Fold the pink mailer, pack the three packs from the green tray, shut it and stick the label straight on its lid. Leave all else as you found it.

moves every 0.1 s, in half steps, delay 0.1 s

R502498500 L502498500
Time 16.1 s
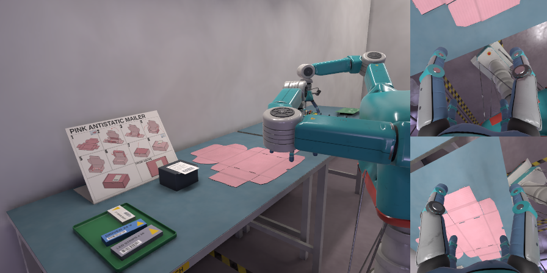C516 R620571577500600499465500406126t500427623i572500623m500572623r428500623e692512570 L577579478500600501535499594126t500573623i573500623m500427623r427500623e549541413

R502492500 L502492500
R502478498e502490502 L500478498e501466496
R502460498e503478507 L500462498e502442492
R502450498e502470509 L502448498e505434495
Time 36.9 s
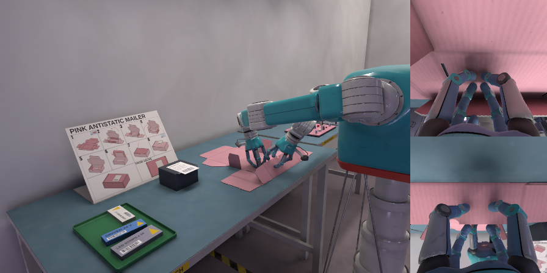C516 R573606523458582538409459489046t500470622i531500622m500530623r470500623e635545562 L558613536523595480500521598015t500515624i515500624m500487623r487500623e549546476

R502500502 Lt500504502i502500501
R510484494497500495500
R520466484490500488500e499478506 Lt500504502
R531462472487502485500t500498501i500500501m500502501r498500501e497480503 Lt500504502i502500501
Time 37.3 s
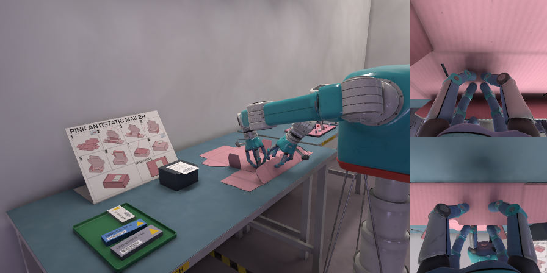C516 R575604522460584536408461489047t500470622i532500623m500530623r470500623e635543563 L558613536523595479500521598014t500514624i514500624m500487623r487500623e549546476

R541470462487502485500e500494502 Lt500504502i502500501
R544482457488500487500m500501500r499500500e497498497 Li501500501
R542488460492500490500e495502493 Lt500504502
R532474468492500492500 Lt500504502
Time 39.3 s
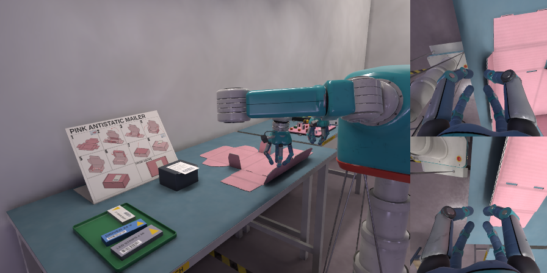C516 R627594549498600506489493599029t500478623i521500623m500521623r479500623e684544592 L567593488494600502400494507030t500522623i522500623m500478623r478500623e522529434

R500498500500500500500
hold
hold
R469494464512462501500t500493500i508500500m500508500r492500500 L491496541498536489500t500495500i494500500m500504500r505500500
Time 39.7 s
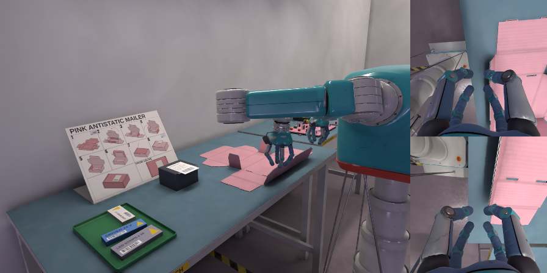C516 R627594549499600506489494599030t500478623i521500623m500521623r479500623e684544592 L567593488494600501400494506030t500522623i522500623m500478623r478500623e522529434

R435492430523428499500t500490500i511500500m500510500r490500500e374490466 L480496582496574479500
R415490414527418498500m500509500 L470496608497586475500t500495500i494500500m500504500r505500500
R407488404527420498500 L467494624499584477500t500495500i495500500m500505500r506500500
R411488401525424499500i502500500e365462417 L471492623500580480500m500505500r504500500
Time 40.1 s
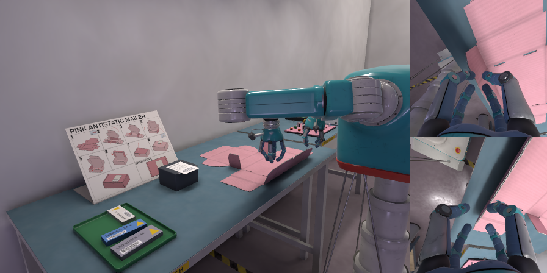C516 R613593535493598521443479580048t500469623i530500623m500530623r470500623e654541581 L563592506508600497416508554021t500516623i516500624m500482623r483500623e525531447

R423490413520434500500e392442421 L475492605500570482500t500498499i496500498m500502499r503500498
R430490425518440500500 L475492595500564484500t500494497i490500495m500509496r510500495
R440490436518442500500 L477494585500562484500t500499500i499500500m500502500r501500500
R454492449518440500500 L483494566500564484500t500501501i502500501
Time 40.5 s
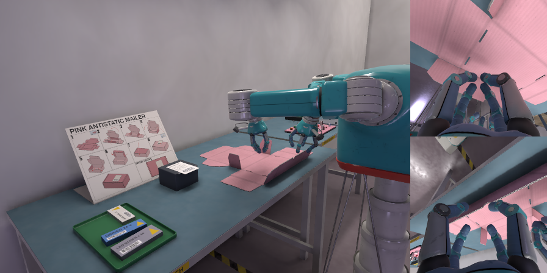C516 R595591517481593530413470538050t500468623i532500623m500531623r469500623e634531565 L557591529519597488457519588010t500511622i509500621m500488621r490500621e537533466

R466494460520438500500 L487496548500566484500m500498502
R476498470518446500500 L490504537501558486500r498500501
R487506485510470500500 L494530519502532492500
R495516497502490500500 L497556503500510498500
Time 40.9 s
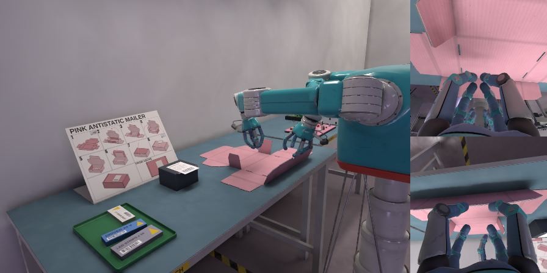C516 R588591509468589532406468495050t500468623i532500623m500532623r469500623e630528559 L555594539524595477502523597013t500513623i513500623m500487623r487500623e550535479

R498524502 L498578498
R497528503 L500582498
R499528504 L500568500
R497524503 L500552500
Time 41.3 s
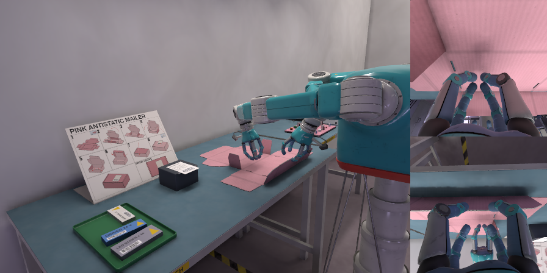C516 R587597510467589532406468494050t500468623i532500623m500532623r469500623e630531559 L555611539524594477502523597013t500513623i513500623m500487623r487500623e556544482

R494520507 L500538498
R486510515 L500524498
R460494540
R440484558 L500520492t500505503i504500503
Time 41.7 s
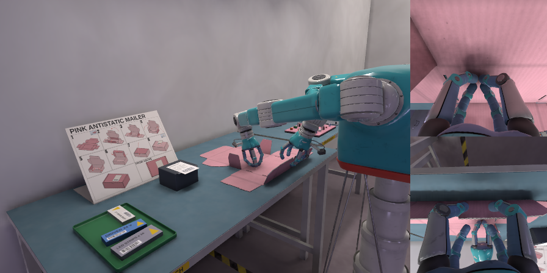C516 R583600514467589532406467494050t500468623i532500623m500532623r469500623e631533561 L555614540523595478502522598009t500509620i510500621m500487623r487500623e560546484

R442492557503500503500 Lt500506504
R453506547507500506500 Lt500508505i506500504
R463520537508500508500 Lt500509505i507500504
R471528530510500510500 Lt500510506i508500505
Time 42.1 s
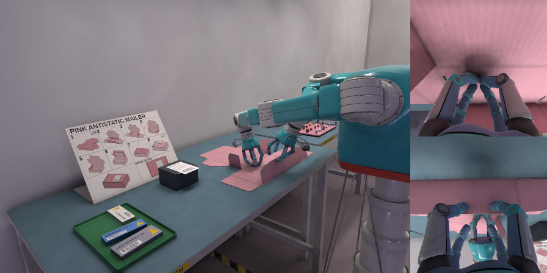C516 R573600524465587534407465493050t500468623i533500623m500532623r469500623e632533562 L555614540523595478502522598008t500508620i509500621m500487623r487500623e559546483

R481530520510500510500 Lt500511506i509500505
R489526512508500508500i498500500 Lt500512506i510500505
R494516511 Lt500513506i511500505
R494512509504502501500 L500520492t500514506i512500505
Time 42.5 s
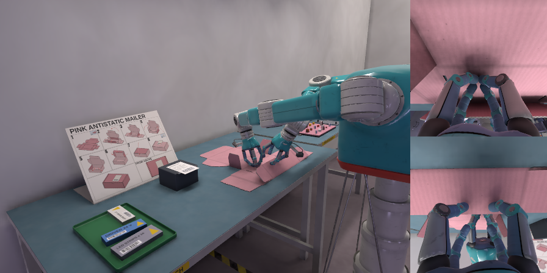C516 R570604526459582539409459490050t500468623i531500622m500532623r469500623e632535561 L555614540523595479502521598009t500509621i509500621m500487623r487500623e559546483

Lt500514507i512500506
Rt500500501 Lt500515507i513500506
R495512511 Lt500516507i514500506
Lt500517507i515500506
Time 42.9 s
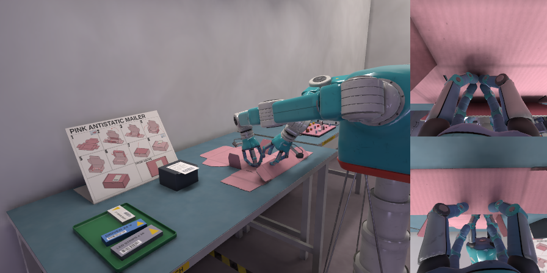C516 R570604526459582539409459490050t500468623i531500622m500532623r469500623e632535561 L555614540523595479502522598009t500509621i509500622m500487623r487500623e560546484

Ri501500502 Lt500518507i516500506
Rt500500501
Lt500519507i517500506
Lt500520507i518500506
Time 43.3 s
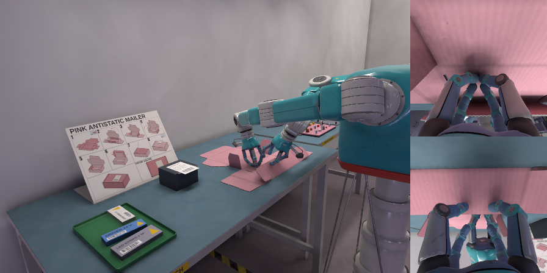C516 R570604526459582539409459490050t500468623i531500622m500532623r469500623e632535561 L555614540523595478502522598010t500510622i510500622m500487623r487500623e560546484

R498508508500500498500 L499522494498500500500
R504494499495500493500i502500503 Lt500521507i519500506
R513480487490502490500
R526472473487502487500 Li520500506
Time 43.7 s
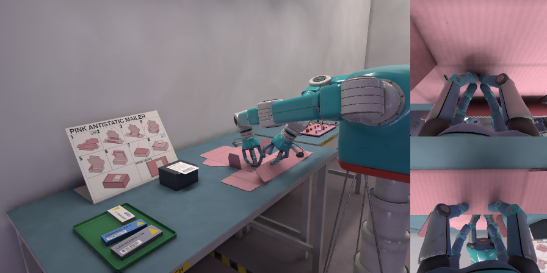C516 R571602525462585536408463492050t500468624i531500624m500532623r469500623e632534562 L555614540523595478502522598010t500510622i510500622m500487623r487500623e559546483

R537472463485500484500 Lt500522507i521500506
R540484460488500487500i501500500
R535486463492500492500t500500499i500500499 Li522500506
R527470471492500492500i499500498e498482500 Li522500507
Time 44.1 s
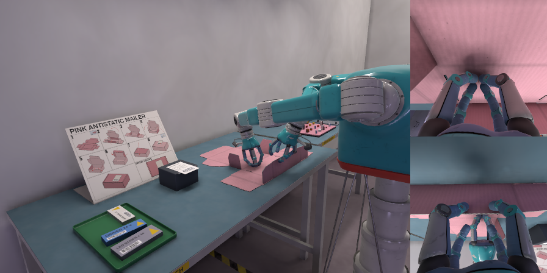C516 R579598517470591529405470495050t500468624i533500625m500532623r469500623e632533562 L555614540523595478502522598010t500510621i511500622m500487623r487500623e559546483

R522460482492502492500t500506500i490500499m500494500r505500500 L500516492498496502500t500529506i528500506m500494500r494500500
R526474493491512496500t500507500i492500499 L501502486499490504500t500533505i533500505m500491500r491500500
R533492501490522500500t500505500i493500499r505500500 L502484480501482504500t500533504i534500504m500492500
R538498506489526502500t500506500i495500499m500494500r505500500 L504468474505476507500t500526502i528500502
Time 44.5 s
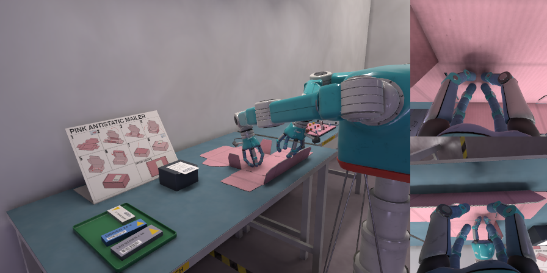C516 R585593514475594525404473503040t500474623i526500624m500527623r472500623e634531565 L555612538522595480497521598030t500525624i525500625m500482623r482500623e551545478

R546498514489532502500r505500500 L505446466506466511500t500514500i516500500
R553498518489534504500t500505498i492500497m500492497r508500497 L509428461507460514500t500488497i485500496m500507497r507500497
R558498525489538506500t500501500i499500500m500498500r501500500 L510426455509456514500t500488498i488500498m500499500r499500500
R565500539485548505500r501500500 L511432443510446519500t500500498i505500497
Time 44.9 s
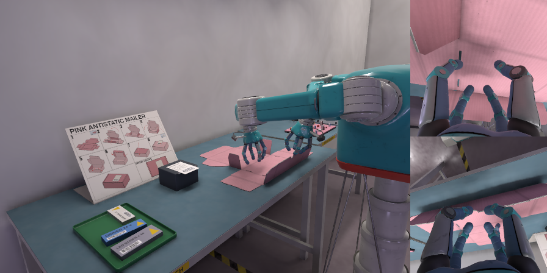C516 R596593518478595522408472528028t500479622i520500622m500521622r479500622e641534572 L556601532517598490470514594043t500537625i537500625m500481622r481500622e535536464

R570500554481560504500 L514444429509434523500t500499499i504500499m500496501
R571500569481572502500e587518562 L517470416506424520500t500490500i495500499r498500501
R566500582482580500500e596512558 L519492404503416515500i487500500e465490425
R560502591480586498500e607512554 L522502392501412513500t500488500i488500500
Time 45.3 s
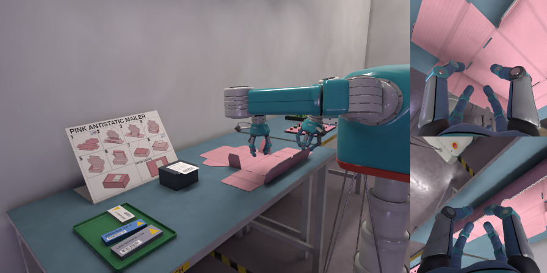C516 R610593531485597517433477571030t500478623i522500623m500522623r478500623e659538585 L558592516503600503426500568039t500530624i536500623m500478623r478500623e525529447

R555504594480586496500e609508545 L522504392501414513500i489500500
R548504580484572497500 L519502406502426511500t500489495i485500494m500516494r516500493
R534502559490552498500 L515502432501446506500t500499500i499500500m500500501r501500500
R518500531496528499500 L508502463499472504500i499500501m500498501r498500501
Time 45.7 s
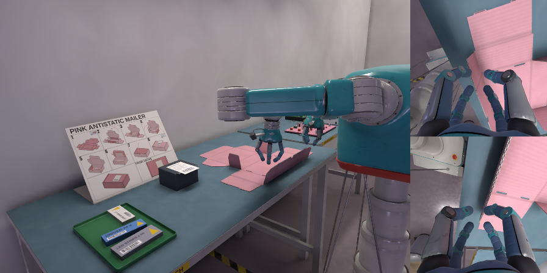C516 R621594549496599509484490598030t500478623i522500623m500522623r478500623e680539593 L561593495493600504402492515021t500518621i520500621m500484621r484500621e522529435

Lt500504502i502500502
R500498500500500500500
Li499500500
R500504500 L500504500502500500500r499500500
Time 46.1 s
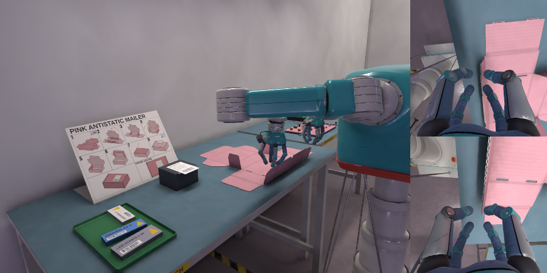C516 R623594552497600508491491599030t500478623i522500623m500522623r478500623e681539593 L562593492491600503401491508029t500521623i522500623m500479623r479500623e522529434

R498526502507498506500 L500526500505500505500
R497546505512496511500 L498544500510502510500
R494548509517494516500 L495546503517506518500
R492536510521480515500t500505500i495500500m500494500r504500500 L494536507516520522500t500495500i495500500m500505500r505500500
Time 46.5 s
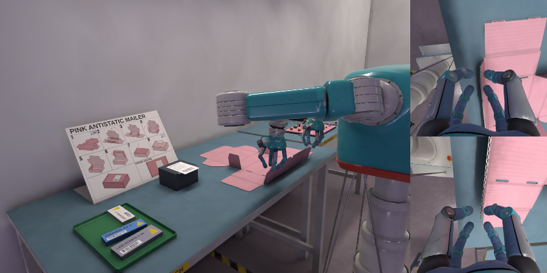C516 R622601553491599514490485598030t500478623i522500623m500522623r478500623e683544592 L561600493486599509401485508030t500521623i522500623m500479623r479500623e522534434

R483514513524440503500 L488514516503560523500
R472494516524408491500t500505500m500494500r504500500e481462504 L482494527489592522500t500495500i495500500m500505500r505500500e502464519
R461486518520404484500t500505500i495500500m500494499r505500500e474450505 L479486538484598519500t500495500i494500500m500505500r505500500e503452525
R454484514516408485500t500505500i495500500m500494500r505500500e473458500 L484486546486594515500t500495500i494500500m500505500r506500500e505460524
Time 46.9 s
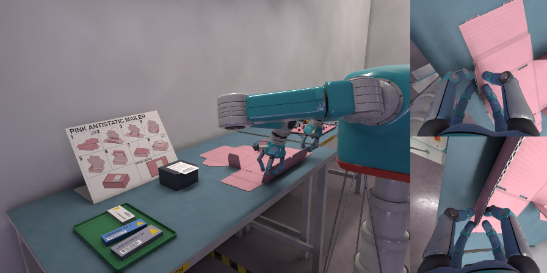C516 R615604557480595523439470573018t500484623i517500623m500516624r481500624e679538592 L557602499477595519426470561019t500516623i518500624m500484623r483500624e522529438

R452486506512410490500t500505500i495500500m500494500r506500500e480468500 L494488548492590510500t500495500i493500499m500505500r506500499e507472516
R452490496509410496500t500505500i495500500m500495500r507500499e488474499 L502490548496590507500t500495500i492500499m500505500r507500499e500480508
R456494488502408498500t500505500i495500500m500494500r508500499e494478501 L510494545500592502500t500495500i491500498m500505500r507500499e503482505
R457496482498406500500t500505500i495500500m500494500r502500499e496482501 L517496543501594496500t500495500m500506500e503484503
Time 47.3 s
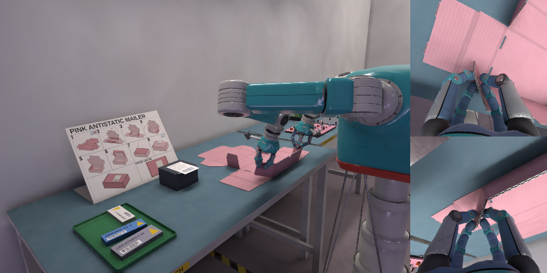C516 R606602557473595515408470523008t500489624i512500623m500510624r485500624e676532592 L557601508484595527476470592008t500510623i515500625m500489623r487500624e523524441

R462496475494406499500t500500499i494500499m500494499e490486498 L525498536499596494500t500495500i497500499m500506500r501500500e502488509
R470498469493404496500t500502499i498500499m500497499r503500499e480480496 L530500529497596493500t500499499i495500497m500503498r504500498e505484522
R477500464493406494500t500507496i494500496m500492495r508500497e469482491 L532500521495594493500t500495496i490500495m500507495r509500495e510488529
R483500466493408492500t500512494i489500493m500488492r513500494 L533500516493590492500t500491494i486500493m500512492r514500493
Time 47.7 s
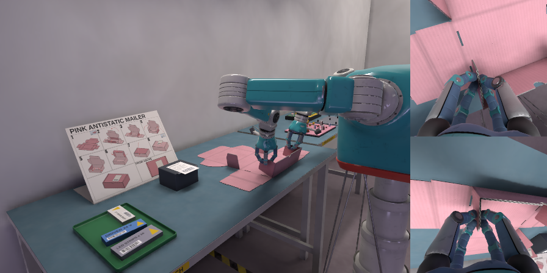C516 R598602551473596490414472458005t500489624i509500624m500508624r488500623e672528591 L563601516509596527541472587005t500509624i512500624m500491624r489500624e525521445

R488502462494408489500t500513493i487500492m500486491r513500493 L536500512490592492500t500489494i486500493m500515491r515500492
R495504458495406485500t500512494m500485491 L541504507485596493500i488500493r514500492
R498502465495428487500 L534500505489572494500i489500495
R497496477497464495500t500510495 L521496505497534495500
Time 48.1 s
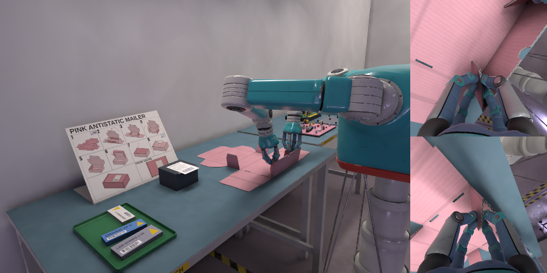C516 R597603544496597475455476414003t500492623i508500623m500508624r489500622e662530587 L570602517524597505586476545005t500509624i510500623m500491623r491500624e528525454

L515494505
Lt500488493m499513493
R494496489497498503500
Rt500508495 Lt500489493i489501495m499512493
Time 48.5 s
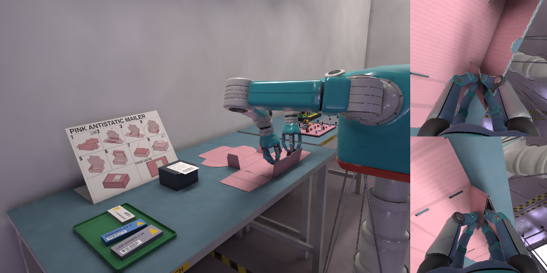C516 R598603543500597475462477410002t500493623i509500624m500508624r489500622e661530587 L571602517525597501589476539004t500509624i510500623m500492623r490500625e529525454

R496494499500524508500t500504498i493500496m500493496r506500497 L501494506508478500500t500494497i495500498m500506497r507500496
R497492516504562517500t500499500i501500500m500501500r499500500 L485490503515440505500t500501500i501500500m500499500r499500500
R501490525510584521500t500499500i502500500m500502500r498500500 L476490499519416508500t500502500i502500500m500498500r498500500
R510492529513588515500t500498500i503500500m500503500r496500500e536494514 L474492490514412511500t500503500i504500500m500497500r497500500
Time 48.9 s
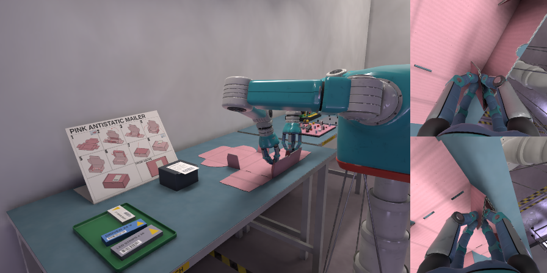C516 R597603546485597479439475425005t500491623i510500624m500509624r489500622e667529590 L568601518520597515575475561007t500510624i510500623m500490623r489500625e526521449

R514494530512588509500t500497499i504500499m500504499r495500500e528510510 L472494486509412514500t500504500i505500500m500497500r496500500e488512471
R518496529511588505500t500491499i508500499m500511499r491500500 L473494482503412513500t500509499i509500500m500491499r492500499e489538475
R521496525512588501500t500487499i510500499m500512499r490500500 L474496480499412512500t500510499i509500500m500487499r490500499
R520494519511578498500t500491500i508500500m500509500r494500501 L480494479498424510500m500490500r492500499
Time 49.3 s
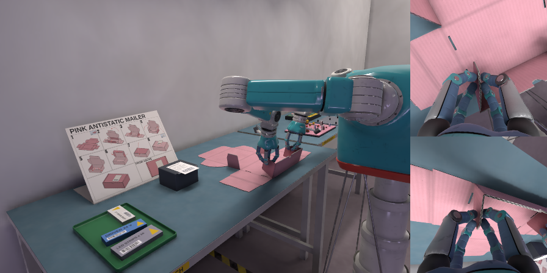C516 R600602553474596506405476482022t500482623i517500623m500517623r481500622e671530591 L560600514493596525516476596023t500519623i518500623m500483622r482500624e524525445

R520490513507564497500 L490490481498438508500t500503500m500495501
R518462502505542497500 L500462484497458505500r498500500
R518434494501520494500 L504434482493478503500
R527452518487498493500 L481452473492500488500m500501500
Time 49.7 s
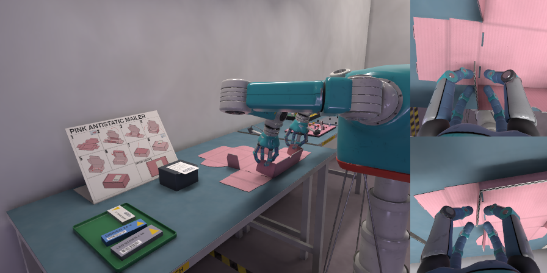C516 R603596555480596517403477513030t500478623i522500623m500522623r478500623e669526590 L559595511483596520486478596031t500522623i522500623m500478623r478500623e525521446

R536488551471482492500 L450488465492518472500
R544512581465476490500 L422512454492526463500
R548520599465476492500 L405520448494524464500
R548534597473484500500 L404534450502516472500
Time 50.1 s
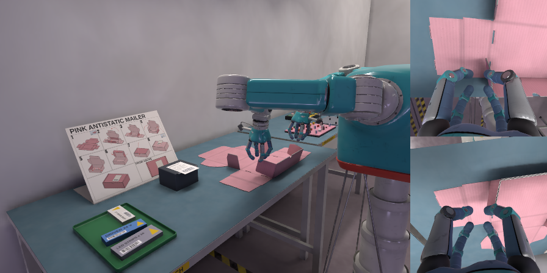C516 R613595570487599492401487503031t500478623i522500623m500522623r478500623e688527595 L544594501508599513496487599030t500522623i522500623m500478623r478500623e520522426

R544548588484492509500 L413548456510508484500
R537554576490498508500 L427554461508502492500
R529548562494500507500 L441550471505500495500
R517530536 L465530484504500499500
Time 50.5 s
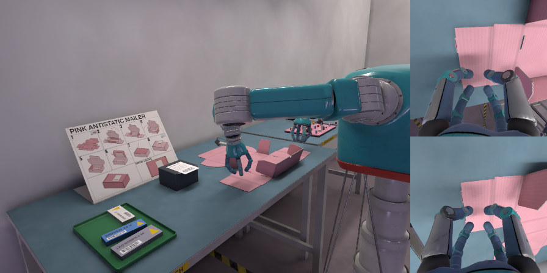C516 R620606587482597481402482502031t500478623i522500623m500522623r478500623e700533595 L527605493518597518498482598030t500522623i522500623m500478623r478500623e520529415

R508510512 L487508493
hold
hold
hold
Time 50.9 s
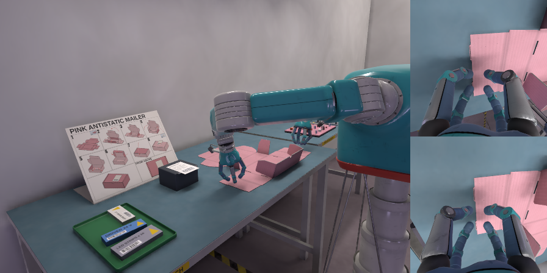C516 R621608588482597481402482502031t500478623i522500623m500522623r478500623e700533595 L526607493518597519498481598030t500522623i522500623m500478623r478500623e520530414

hold
hold
R500496498 L504498501
hold
hold
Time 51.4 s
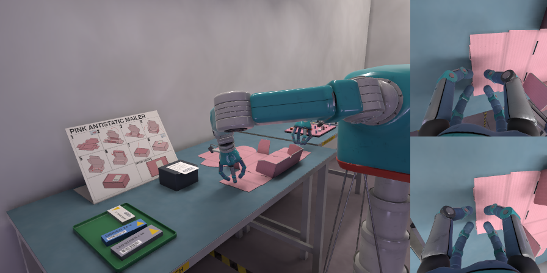C516 R621608588482597482402482502031t500478623i522500623m500522623r478500623e700533595 L526607493518597519498481598030t500522623i522500623m500478623r478500623e520530415

hold
R490518500500498500500e484508500 L497518495500498500500e501504506
R483536502500496500500e469520499 L493536494
R487534503 L495534497
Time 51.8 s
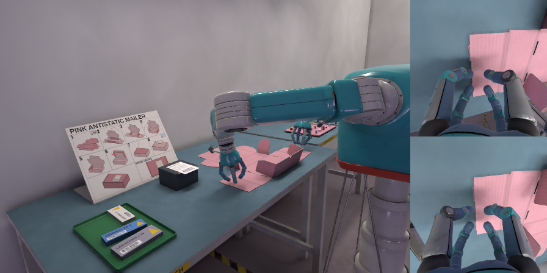C516 R619612589482597481402482500031t500478623i522500623m500522623r478500623e697535595 L525611493518597519497481598030t500522623i522500623m500478623r478500623e520531415

R496522499 L500522498
R494508490 L511508506
R487500483500500502500 L517502514502500498500
R490492488490500510500 L512494511511500488500
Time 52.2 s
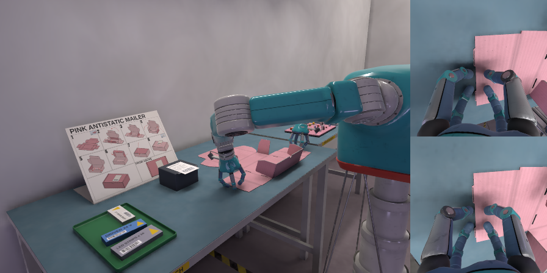C516 R617615587482597481402481500030t500478623i522500623m500522623r478500623e695537594 L526614493518597519497481598030t500522623i522500623m500479623r478500623e520533417

R497484495477500522500t500500501 L505486503521500478500
R498474498472500527500 L503476503528500473500
R497466495474500527500t500503500r504500499 L505468503528500475500
R492460488481498522500r505500499 L512460511523500480500i496500499m500503499
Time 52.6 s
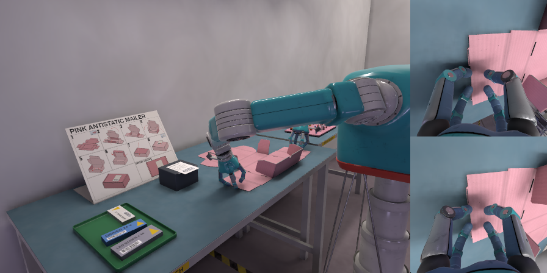C516 R617612587469589467405469504033t500476624i522500623m500522623r475500624e703540594 L526611494531589532493468595033t500522623i524500624m500476624r478500623e521536409

R485458482486498517500t500504499r506500499 L518456518518500485500m500504499
R475454472484500517500t500505499r507500498 L527454526518500483500i495500499
R472460469482500518500t500505498r508500498 L528460529518500482500m500505499
R495490493490498510500t500506498 L507488506510502490500i494500499
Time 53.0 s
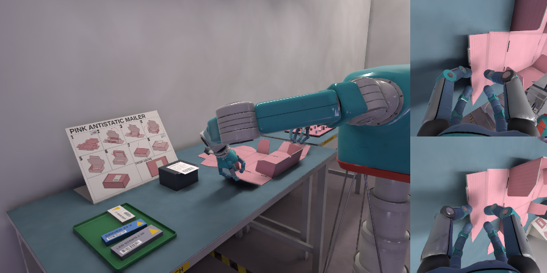C516 R614601584458579456410457509032t500477624i522500623m500522623r479500623e706540594 L529600497542579545487456589032t500522623i524500623m500476623r478500623e521535405

R522524523500500498500r501500500e511502498 L480524477498502502500m500505499
R530548533508502493500t500502500r498500501 L472548467492500507500i497500500m500502500
R526556522510500492500t500498501r497500501 L479554473492500508500i501500501m500499501
R506544501508500493500 L499542494492500507500
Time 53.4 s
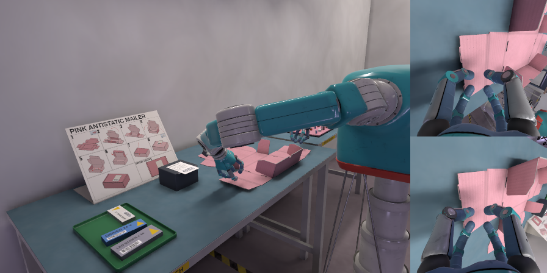C516 R618609589460581458409459508027t500481622i522500623m500522623r480500623e707542593 L525607492540581542489459590028t500522623i519500623m500480623r478500623e522538404

R485520484505500497500 L515520516495500505500i502500500
R472494469505500497500r499500500 L528496531497500505500m500499500
R464476459503500497500 L538478539497500503500
R450464446502500498500 L552464550498502502500m500502499
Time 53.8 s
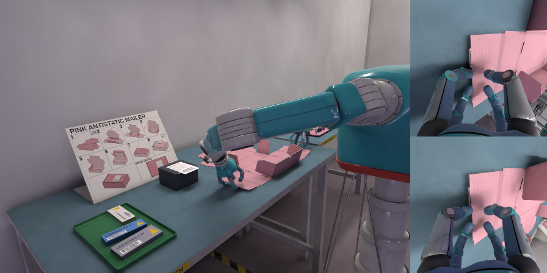C516 R617612587464586463407463506033t500475624i522500623m500522623r476500624e703541594 L526611494535586538490463592033t500522623i524500623m500475624r478500623e521537408

R441462434503498497500r503500499 L562460561498504502500m500505499e493476550
R435460424506496491500t500507498i496500498m500495498r507500498e438472505 L571456569492504507500i494500501m500508500
R502508509498500500500t500509497i491500496m500490496r510500497e504504499 L494508501500500498500t500502500i495500501m500507501r499500500
Rt500507497i490500496m500489495r511500496 Li496500500e504516456
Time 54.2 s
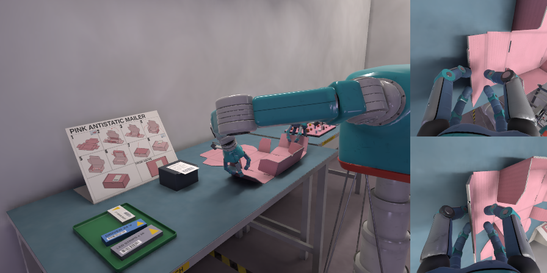C516 R608604579470590468405469502029t500477623i520500622m500520623r478500622e698537594 L534602503530590532494468595033t500522623i524500624m500476623r478500623e520531414

Rt500506498i492500497r509500497 L482504471i499500500m500501500
Rt500505499i494500498m500494498r507500498 Li501500500m500498500
R498498502t500504499i494500498m500495498r506500498
Rt500494503i510500504m500512505r490500504
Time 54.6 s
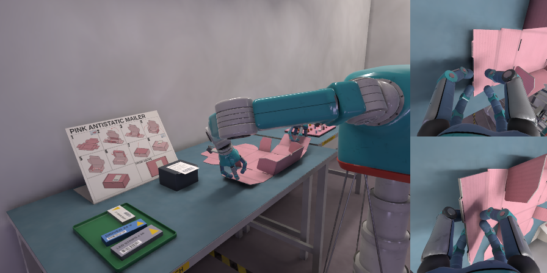C516 R613606586467589467406467505012t500485620i511500619m500510619r487500619e701538594 L528605497532588535491466594032t500524623i522500623m500478623r477500623e520533411

Ri512500505m500515505r488500505
Ri513500505r488500505
Ri506500501m500505501r496500501
Ri502500500r500500499
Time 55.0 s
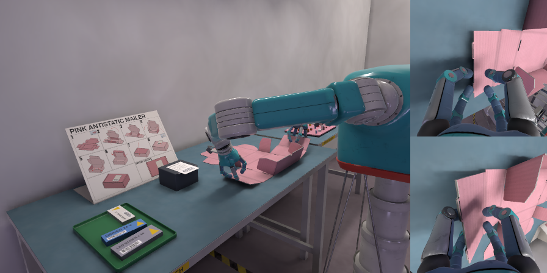C516 R613606586467588467406467505032t500478623i522500623m500523623r476500624e701538594 L528605497532588535491466594033t500524623i523500623m500477623r477500623e520533411

Rm500498500r502500499
L498502500502500498500t500498499i497500499m500502499r503500499
Rm500499500 L486520499511502488500t500494498i492500497m500507498r508500497
L482534500516504481500t500498500i498500500m500501500r502500500
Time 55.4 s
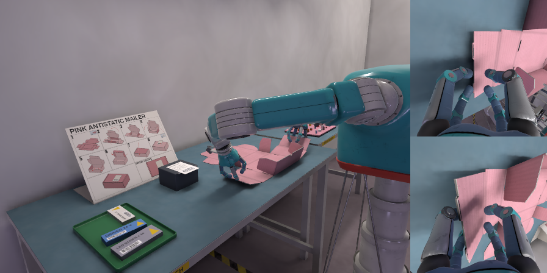C516 R613606586467588467406467505030t500478623i522500623m500522623r478500623e701538594 L527606497533587536491465593032t500523623i522500623m500478623r478500623e521536410

L491534502518502483500i501500501r499500501
L506524510515500489500t500502501
L520510519508500493500
L527498526500500498500r499500500
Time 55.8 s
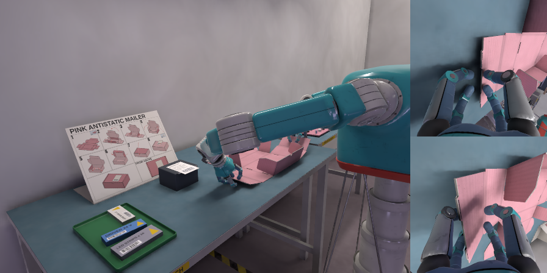C516 R613606586467588467406467505030t500478623i522500623m500522623r478500623e701538594 L526613499544578545487456589029t500521623i521500623m500479623r479500623e522544410

L530484529495500505500i501500500
L529476527492500508500
L515482516
L505494503
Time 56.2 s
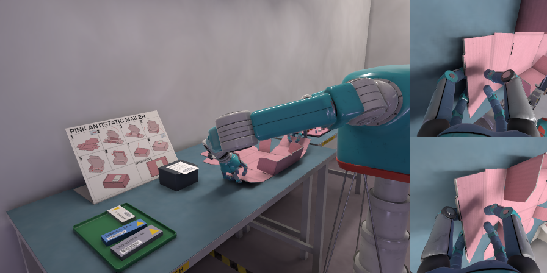C516 R613606586467588467406467505030t500478623i522500623m500522623r478500623e701538594 L532610505541581542489459590030t500522623i522500623m500478623r479500623e521541415

hold
hold
hold
hold
L498496498
